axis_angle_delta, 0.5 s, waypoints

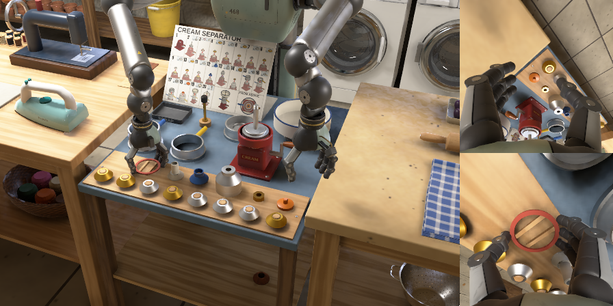R 591 -179 18, -1 0 -100, -82 57 1, 81, tips 0 -53 145, 23 41 147, 0 46 147, -23 40 146. L 686 362 204, 0 0 -100, 69 -73 -1, 69, tips 0 44 145, 23 -43 147, 0 -43 147, -23 -43 147. Base. Camera 1735 573 1010, -76 -31 -58, -37 93 -1

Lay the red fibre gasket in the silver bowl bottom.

right position: -1.3 2.8 5.5; rotation: 0.99 0.14 -0.06 0.6; gripper: 6.4; thumb: 0.0 0.8 0.0; index: 0.0 -0.5 0.0; middle: 0.0 -0.6 0.0; ring: 0.0 -0.5 0.0
left position: 0.0 0.0 0.0; gripper: 7.0; thumb: 0.0 0.0 0.0; index: 0.0 -0.1 0.0; middle: 0.0 -0.1 0.0; ring: 0.0 -0.1 0.0
base: 0.0 0.0 0.0
